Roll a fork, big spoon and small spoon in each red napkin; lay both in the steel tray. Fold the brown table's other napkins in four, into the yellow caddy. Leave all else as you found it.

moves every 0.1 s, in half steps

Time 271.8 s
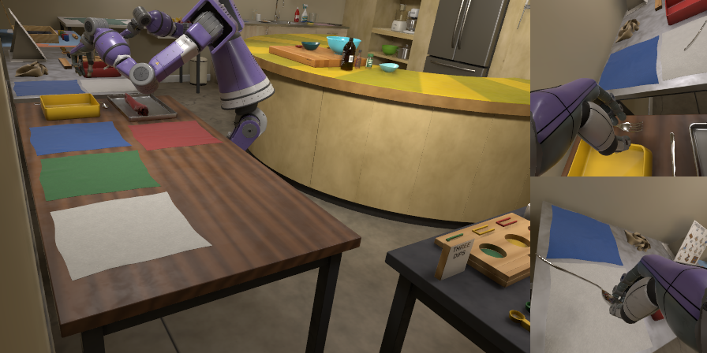C523 R329588787500600500401500512000t516539624i523554625m507554625r490543556e400560839 L316593700501600500588499453024t515474624i524435625m507434625r490460566e392583654

L447512497499530502500t500497499i500502499m500503499r500500499
L448512495499532502500t499500500i499500500m500501500r500501500
L448518495502530501500t500499500i500501500m500501500r500500499
L449524493502528501500t500494499i500503499m500502499r500499498
Rt500506498 L452532492499528502500t501490498i500505499m499505498r500500497
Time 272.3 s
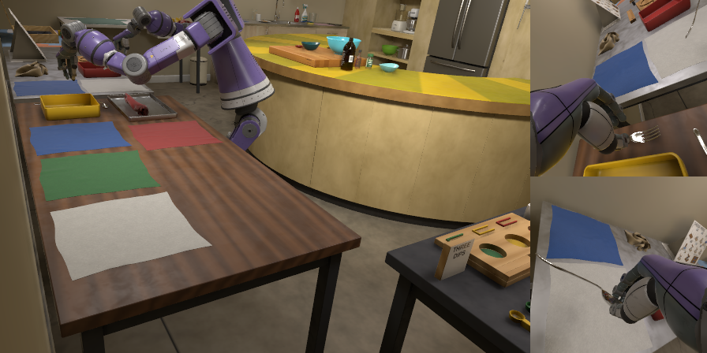C523 R329588787500600500401500512000t516539624i523554625m507554625r490543556e400560839 L302598698500600500571500430017t515469623i524437624m506437624r490459564e384576659

L452538492499528502500t500502500i500499500m500499500r500500501
L450544491500528500500t499505501i500496501m500497501
L453548491500526500500t499506502
L464540492499520502500m500498501
L476528494499514502500
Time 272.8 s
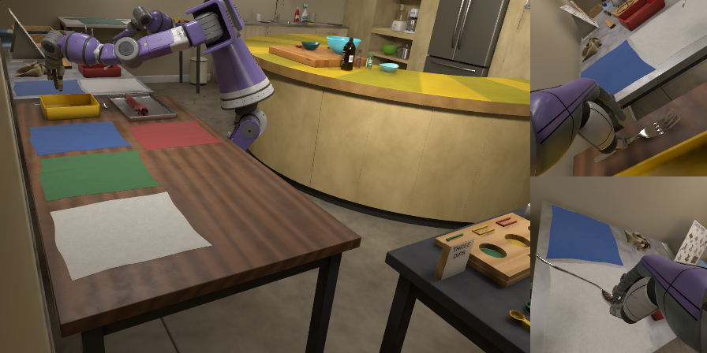C523 R328589787500600500401500512000t515539624i523554625m507554625r490543556e400561839 L291609696501600501555500416022t515472624i524435625m506435625r490460566e374564669

hold
L498504499499502502500
hold
hold
L501500503
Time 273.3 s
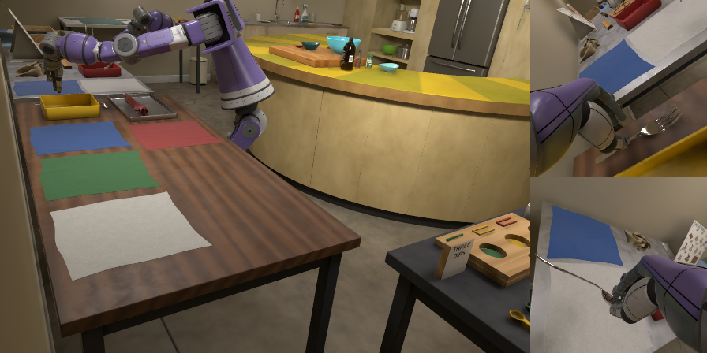C523 R329588787500600500401500512000t515539624i523554625m507554625r490543556e400560839 L290610696500600500552500415023t515472625i524435625m506435625r490460566e373560672

L502502505
hold
hold
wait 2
R500502500e499508497 L502502501
Re500516496 L502504501
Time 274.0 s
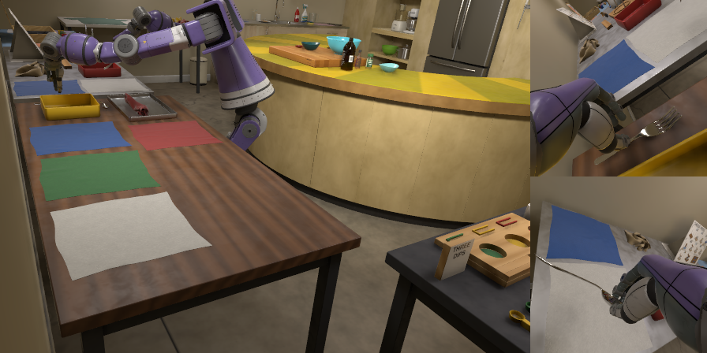C523 R328589787500600500401500512000t515539624i523554625m507554625r490543556e400561839 L290611696500600500552500415023t515472625i524435625m506435625r490460566e373562672

R500504500 L500504500
R500504500e499518493 L498504499e497506505
R500506500e499524493 L500506500e500512504
R500508500e498524495 L502510501e500518500
R500506500e498520495 L500504500e498514499
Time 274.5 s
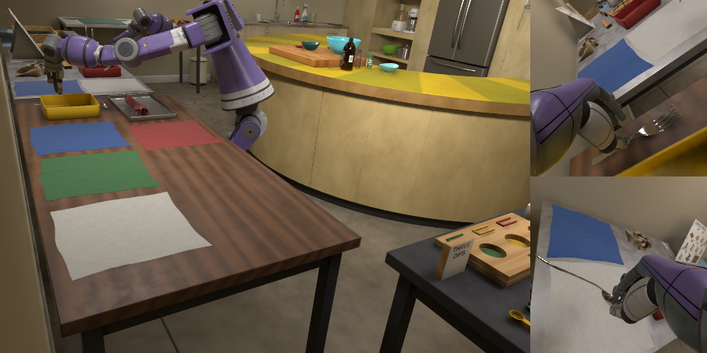C523 R328590787500600500401500512000t515539624i523554625m507554625r490543556e400566838 L290612696500600500552500415023t515472625i524435625m506435625r490460566e373564672

R501510498e497522494 L500508500e498516499
R500508500i500497499e496522495 L500508500500500500500e498516499
R500508500e496522495 L500510500e498518499
R500508500e497522494 L500508500e498518499
R500510500e497522494 L500508500e498518499
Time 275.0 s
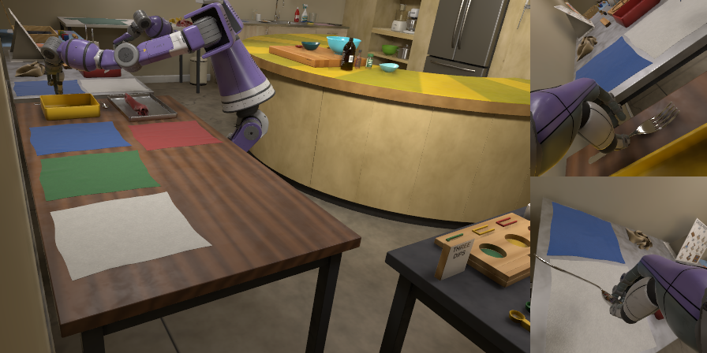C523 R329593787500600500401500512000t515539624i524554625m507554625r490543556e400572836 L290615696500600500552500415023t515472625i524435625m506435625r490460566e373569672

R500510500e497522494 L500510500e500518500
R500510500e497522494 L500510500e498518499
R500510500e497522494 L500510500e498518499
R500510500e497522494 L500510500e498518499
R500508500e497520494 L500508500e500516500
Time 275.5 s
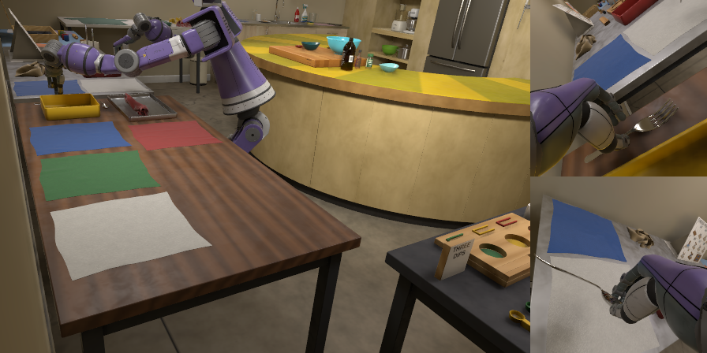C523 R329595787500600500401500512000t515539624i524554625m507554625r490543556e399578835 L290618696500600500552500415023t515472625i524435625m506435625r490460566e373574672

R500508500e498518495 L500508500e500514500
R500508500e498518495 L500508500e500514500
R500508500e497518494 L500508500e500514500
R500506500e497516494 L500506500e500512500
R500506500e498514495 L500506500e500510500
